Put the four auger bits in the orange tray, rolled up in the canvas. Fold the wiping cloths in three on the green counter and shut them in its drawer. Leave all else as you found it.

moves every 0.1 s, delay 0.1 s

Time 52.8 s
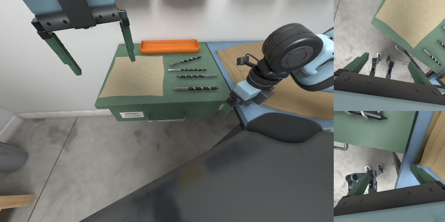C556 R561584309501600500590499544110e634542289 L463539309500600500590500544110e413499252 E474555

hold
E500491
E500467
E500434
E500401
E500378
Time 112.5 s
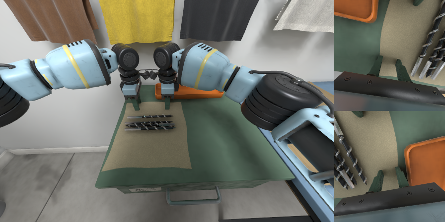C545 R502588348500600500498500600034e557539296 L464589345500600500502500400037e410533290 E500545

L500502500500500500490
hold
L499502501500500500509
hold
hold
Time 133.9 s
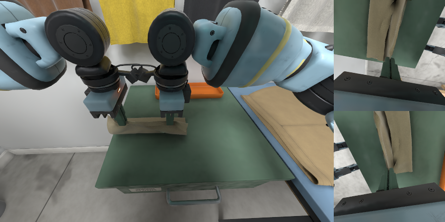C545 R503565308500600500498500600002e576525293 L465565305500600500502500400002e394520280 E500545

R499499525498500500500 L500499524499500500500
R499503524496500500500 L499504523497500500500
R499508522496500500500 L500508522496500500500
R499510520496500500500 L500510521495500500500e511504507
R499511519495501500500 L500511519495500500500
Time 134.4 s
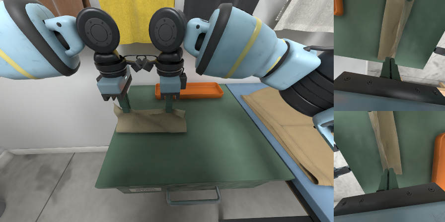C545 R502567319500600495498505600002e572527294 L465567316500600495503495400002e398522283 E500545

R499512517495500500500 L500512518496500499500
R499513515496500500500 L500513516496500500500
R499513513496500500500 L499513514496500500500
R499514512496500500500 L500514512496500500500
R499515511496500500500 L500514511496500500500
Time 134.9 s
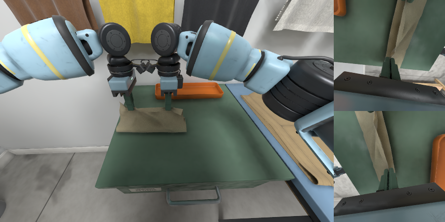C545 R502574327500599486498514599002e566532295 L465574325500599486502486401002e403526287 E500545

R500514508495500500500 L500514509495500500500
R500512506495500500500e492504500 L500512507496500500500
R500510505 L500510505
R499509504 L500509503499500500500
R500508503 L500508502
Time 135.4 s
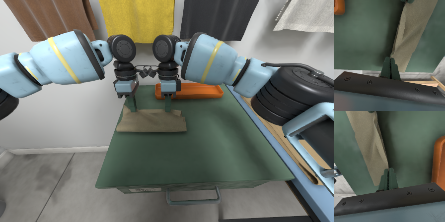C545 R502580331500598479498521598002e561535296 L465580329500598480503480402002e407530289 E500545

R500507503 L500507503
R500506502 L500506502
R499505501 L500505501
hold
hold
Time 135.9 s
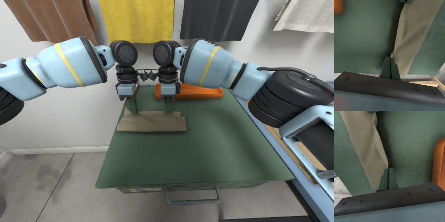C545 R502584332500598479498521598002e560537296 L465584330500598479502479402002e408532290 E500545

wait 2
R500502501 L499502501
R500503501 L500503502
R500504501 L500504502
R500504502 L500504502
R500504502 L500504502
R500504501 L500504502
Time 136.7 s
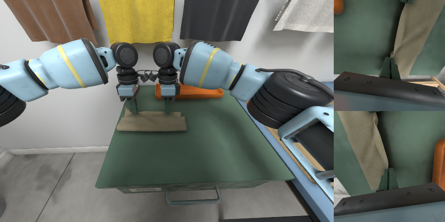C545 R502585333500598479498521598002e560538296 L465585331500598479502479402002e408533290 E500545

Le501497500
hold
L501499500500500499500
hold
hold
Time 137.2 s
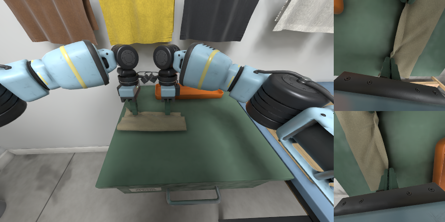C545 R502586333500598479498521598002e560538296 L465586331501598479502479402002e409533290 E500545

R500501502502500500507 L500501501503500500510
R500501503505500500513 L500501502505500500513
R499501503506500500500 L500501503506500500500
R500501504506500500507 L500501504506500500507
R500501505506500500500 L500501504506500500500
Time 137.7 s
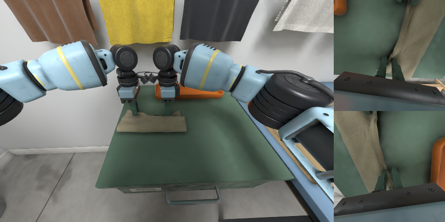C545 R502587334500599486498514599021e562538296 L465587332501599486502486401021e406533289 E500545

R500501506506500500500 L500501505506500500500
R499501506505500500500 L500501506505500500500
R499501507504500500500 L500501508504500500500
R500501509504500500500 L500501509503500500500
R500501509503500500500 L500501509503500500500
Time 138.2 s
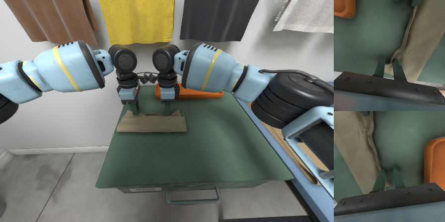C545 R502587337501600494498506600022e563538296 L465587335501600495502495400022e406533289 E500545

R500501508503500500500 L500501508503500500500
R499500506503500500504 L500500506503500500504
R499497504 L500497504
R500494502501500500504 L500494502501500500504
R500490501 L500490501
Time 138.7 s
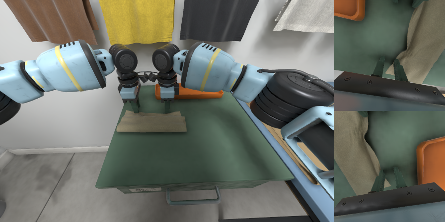C545 R502587341501600499498501600026e562537296 L465587339501600500502500400026e406533289 E500545

R501488501 L500488501
R500491500 L500491501
hold
hold
hold
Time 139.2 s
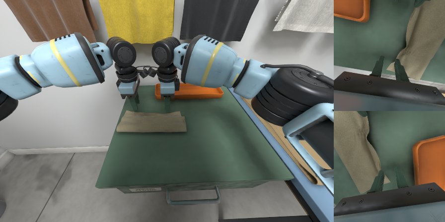C545 R502583341501600500498500600030e561535296 L465583339501600500502500400030e407531289 E500545

R499496495500500500510 L502495494500500500510
R497491489500500500520e505492499 L503491488500500500520
R497489486 L504489485e496489497
R497491486500500500510 L503491486500500501513e497489497
R498494486 L503493486e497494498
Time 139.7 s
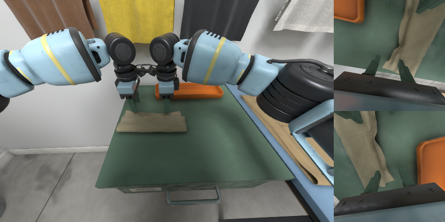C545 R500579336500600500498500600060e563532295 L466579334500600500502500400060e405527288 E500545

R500496487500500500507 L502496485499500500508
R501497487 L501498485
R500498486500500500508 L500499486500500500507
R500500485 L500501485
R501501485499500500507 L500501485500500500508
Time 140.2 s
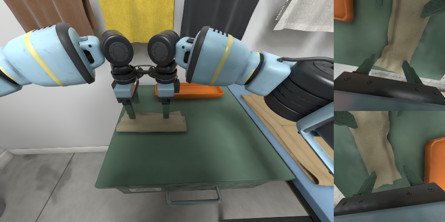C545 R500577329500600500498500600075e567531295 L467577327500600500502500400075e402526286 E500545

R501501485 L500501485
R501502484500500500508 L500501485500500500507
R501502484 L501502484
R500502486e506499499 L501502485
R500501491e504497499 L500502491
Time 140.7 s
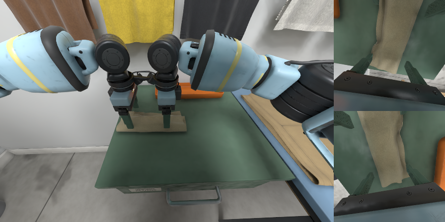C545 R500578321500600500498500600090e571532295 L467578318500600500502500400090e399527284 E500545

hold
hold
hold
R500500500500500500497 L500500500500500500497
R499502499 L501502499
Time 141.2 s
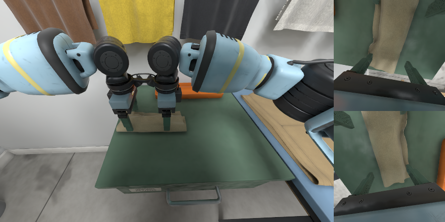C545 R500578319500600500498500600090e571532295 L467579317500600500502500400089e398527284 E500545

R499505499 L501504499
R499506499 L501506499
R499506500500499500497 L501506499499500500497
R499506500 L500506499
R499506499 L500506500
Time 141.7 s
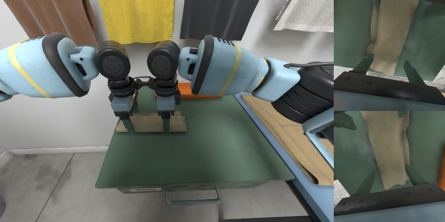C545 R500581319500600500497500600084e571533295 L468581316500600499502499400084e398528284 E500545

R500506499 L500506500
R500506500 L501505500e500500500
R500505500 L500505500e500500500
R500505500 L500505500e500500500
R500506500 L500506500
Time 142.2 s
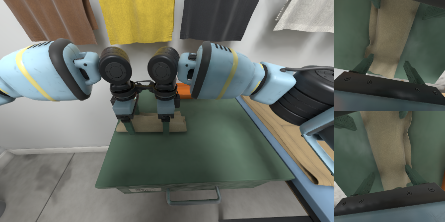C545 R500584319500600500497500600084e571535295 L468584316500600499502499400084e398529285 E500545

R500506500 L500506500
R500506500 L500506500
R500506500 L500506500
R500505500 L500505500
hold
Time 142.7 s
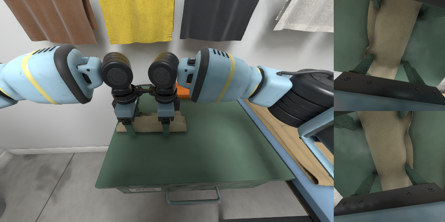C545 R500587319500600500497500600084e571537295 L468587316500600499502499400084e398531285 E500545

L500500500
hold
hold
R500500500500500500492 L500500500500500500492
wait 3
R500500500500500500492 L500500500500500500492
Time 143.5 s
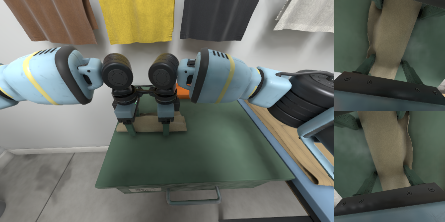C545 R500588319500600500497500600076e571537295 L468587316500600499502499400076e398531285 E500545

hold
hold
hold
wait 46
R500500500500500500493 L500500500500500500494
hold
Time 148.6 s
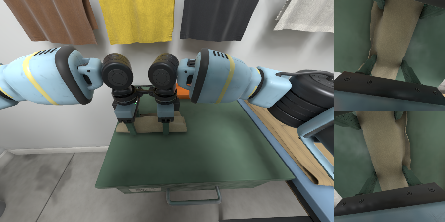C545 R500588319500600500497500600068e571537295 L468587316500600499502499400067e398531285 E500545

hold
hold
R500500500500500500490 L500500500500500500492
hold
hold
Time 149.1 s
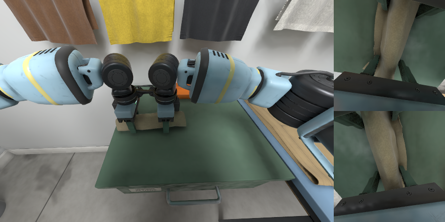C545 R500588319500600500497500600055e571537295 L468587316500600499502499400055e398531285 E500545

hold
hold
hold
hold
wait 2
R500500500500500500494 L500500500500500500495
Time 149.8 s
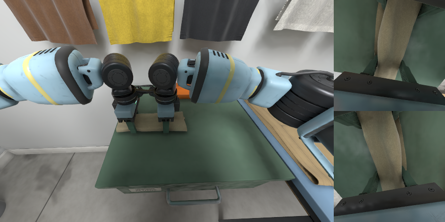C545 R500588319500600500497500600055e571537295 L468587316500600499502499400055e398531285 E500545

hold
hold
hold
R500500500500500500494 L500500500500500500495
hold
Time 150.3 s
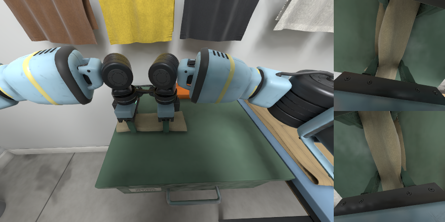C545 R500588319500600500497500600050e571537295 L468587316500600499502499400045e398531285 E500545

hold
hold
R500500500500500500490 L500500500500500500495
hold
hold
hold
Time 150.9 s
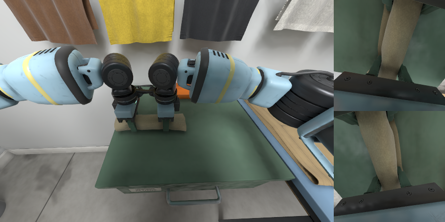C545 R500588319500600500497500600040e571537295 L468587316500600499502499400040e398531285 E500545

R500500500500500500495 L500500500500500500494
hold
hold
hold
R500500500500500500493 L500500500500500500496
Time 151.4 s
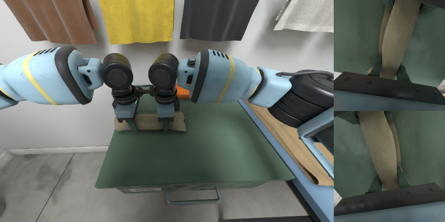C545 R500588319500600500497500600036e571537295 L468587316500600499502499400034e398531285 E500545

hold
R500500500500500500490 L500500500500500500491
hold
R500501499499500500490 L500501499499500500490
R500502500500500500490 L500501500500500500490
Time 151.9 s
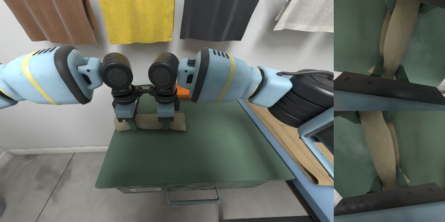C545 R500587319500600500497500600031e571537295 L468587316500600500503500400027e398531285 E500545

R500502500500500500490 L500501500500500500490
L500501500499500500490
L500502499499501500490
R500501500500500500490 L500502500500501500490
R500500501500500500490 L500502500500500500490
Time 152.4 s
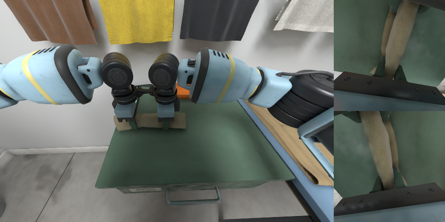C545 R500587319500600500497500600021e571537295 L468587316500600500502500400021e398530285 E500545

R500501501500500500490 L500502500499500500490
R500501500500499500490
R500501500500499500490
hold
L500502500500500500500
hold
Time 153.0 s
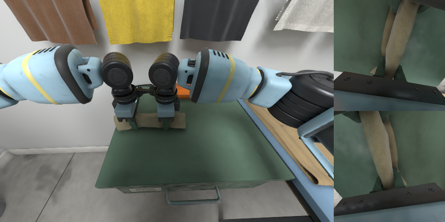C545 R500587319500600500497500600021e572537295 L468587316500600500502500400020e398530285 E500545

hold
hold
R500498500 L500500500
R500495501500500500500 L500498500
R500492501 L500495501
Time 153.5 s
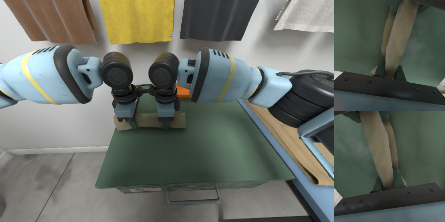C545 R500587319500600500497500600021e571537295 L468586316500600500502500400019e398530285 E500545

R499491501501500500500 L499493502
R500489502502500500500 L500489502502500500500
R500486502503500500500 L500487503503500500500
R500484503504500500500 L500485504504500500500
R500485504504500501500 L500485504504500499500
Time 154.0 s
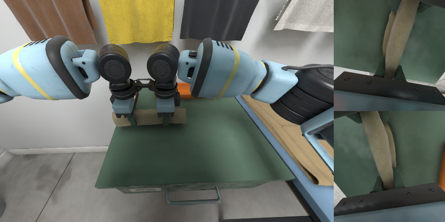C545 R500581320500600503498497600021e571534295 L468582317500600502502502400019e398528284 E500545

R500488503504500501500 L500488503504500500500
R500492502503500500500 L500491502504500500500
R500495501502499500500 L500495501
hold
R500500500500500500500
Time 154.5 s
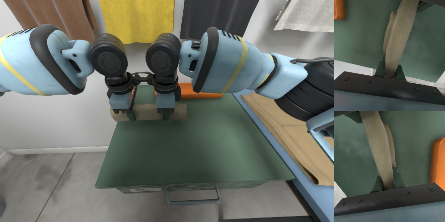C545 R500577321500600509497491600021e572531295 L468577319500600508502508400019e397526283 E500545

hold
hold
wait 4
R508497506504500500500 L509496506504500500500
R517494513508500500500 L518494512508500500500
R522493516509500501500e522493495 L523493515509501500500e519491506
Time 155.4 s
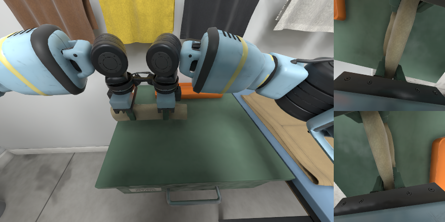C545 R501577322500599511498489599021e573531294 L469577320500599510503510401019e398526284 E500545

R521494516509500501500 L521494515509501500500
R519494516509500500500 L519494516509500500500
R519495517509500500500 L519495516510500500500
R519495518509500500500 L520495517510500500500
R519496518509500501500 L520496517509500500500
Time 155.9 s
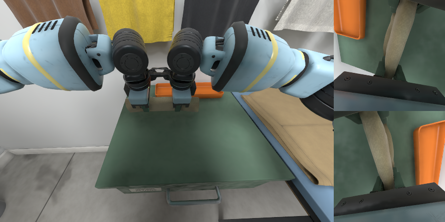C545 R512574331500596527498473596021e584529292 L480574328499596527502527404019e408522288 E500545

R519497518509500501500 L520496517509500500500
R519498518509500501500 L519497517509500500500
R519498519509501500500 L519498519509500500500
R519498520509501500500e515500494 L520499520510500499500e519498504
R519499522509500501500e516500493 L521499521510500499500e519498503
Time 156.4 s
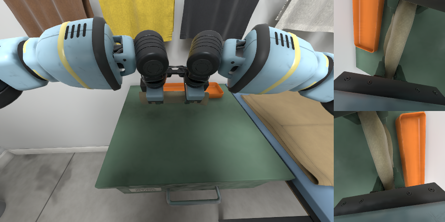C545 R523572342499590544498456590021e594529289 L491572339499590544502544410019e420522291 E500545

R520498523510500501500 L521498521510500500500
R520499523510500501500 L521499522509500500500
R519498523510500500500 L520499522509500500500
R518498523510500500500 L518499522510501500500
R515498522509500501500 L516499521510500500500
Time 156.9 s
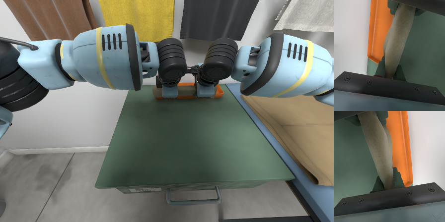C545 R533572353499582558498442582021e601531286 L501572350499582557502557418019e430522292 E500545

R512499520509501501500 L513499519510500500500
R509500518509501501500 L510500518509500500500
R506500516507500501500 L506501516507500500500
R504500515505500500500 L504501515505500500500e508501500
R503502515504500500500 L504502514504500500500
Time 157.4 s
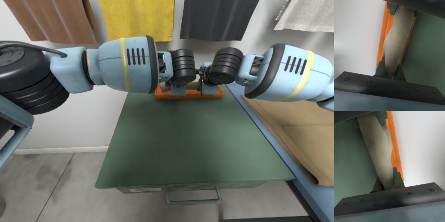C545 R539572363498572570498430572021e604534284 L507572360498571570502570429019e437525293 E500545

R502504513504500501500 L504503513503501500500
R502505512504500501500e500502500 L503505512503501500500
R502505512504500500500 L502506511504500500500
R501506511503500500500 L501506510504500500500
R500507509503500501500 L501507509503500500500
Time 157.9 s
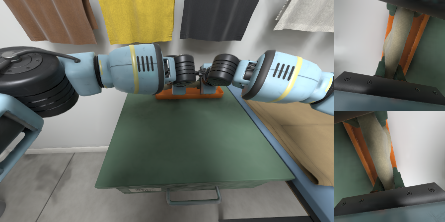C545 R541575371499566575498425566021e603537285 L509575368498566575501575434019e442528294 E500545

R500503505 L500504506502500500500
hold
L500499499
R499499500
hold
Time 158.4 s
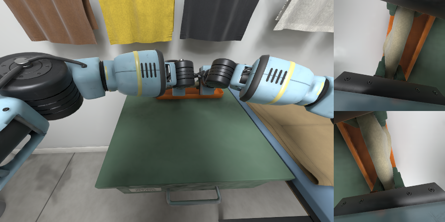C545 R541576373498564577498423564021e603538285 L509576370498564577501577436019e442529294 E500545

hold
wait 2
L501500500
R501501500 L501502501
R501504501 L501504501
R501505502 L501505502
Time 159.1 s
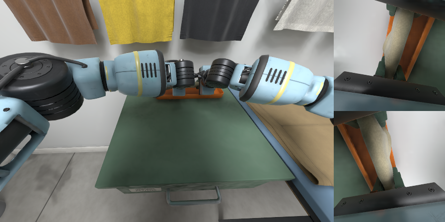C545 R541577373498564577498423564021e603539285 L509577371498564577501577436019e443530294 E500545

R500504503 L501505502
R500504502 L501505502
R501505502 L501505502
R501505502 L501505502
R500504502 L500505502
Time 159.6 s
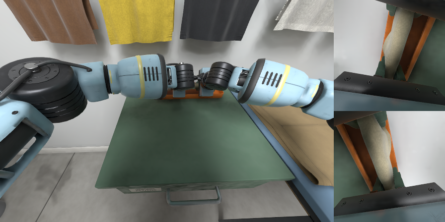C545 R542580374498564577498423564021e602540286 L510580372498564577501577436019e444532294 E500545

R500504501 L500505501500500499500
R500504501 L500505501
R500504501 L500505501
R500504501 L500504501
R500503501 L500504501
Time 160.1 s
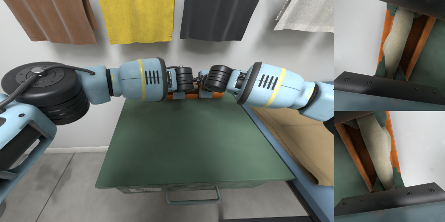C545 R542583375498564577498423564021e602542286 L510583373499564577502577436019e444534294 E500545

R500503501 L500504501
R500503501 L500503500
R500503500 L500503500
R500503500 L500503500
R500500500 L500500500
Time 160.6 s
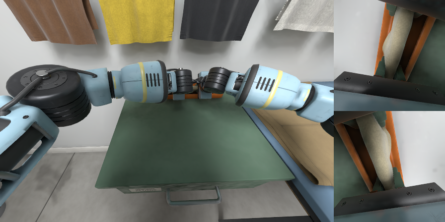C545 R542584376498564577498423564021e601542286 L510584373499564577502577436019e444535294 E500545

hold
hold
hold
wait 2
R500499500500501501510 L500500500500500500510
R500499501500501500504 L500499501500500501506
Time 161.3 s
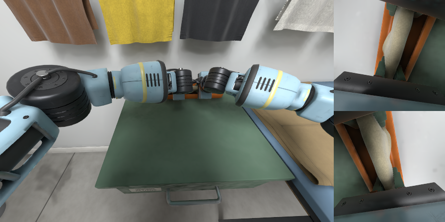C545 R542584376498564577498423564021e601542286 L510584373499564577502577436021e444534294 E500545

R499498502500500500506 L500500501499500501500
R500499503 L500498503499500500504
R500498502499500501505 L500497503500500500508
R500497502 L500497502
R500497502500500500504 L500498502500500500505
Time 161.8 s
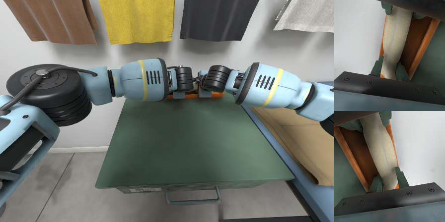C545 R542583377498564576499424564034e601542286 L510583374498564576501576436033e445534294 E500545

L500497502
R500498501500500500504 L500498501500500500504
hold
hold
hold
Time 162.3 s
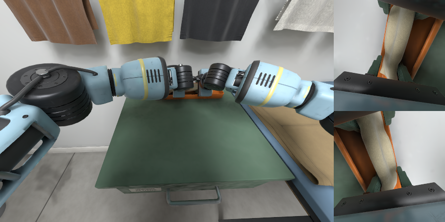C545 R542582377498565576499424565042e600541287 L510582375498565576501576435042e445534294 E500545

hold
R500499500
hold
hold
hold
R500496497 L500496497
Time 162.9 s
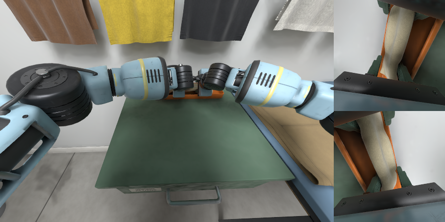C545 R542582377498565576499424565042e601541287 L510582375498564576501576436042e445534294 E500545

R500492494 L500492493
R500490491501501500500 L500490491
R500490490 L500491490
R501491490500500500500 L500492490
R501492490 L500491490
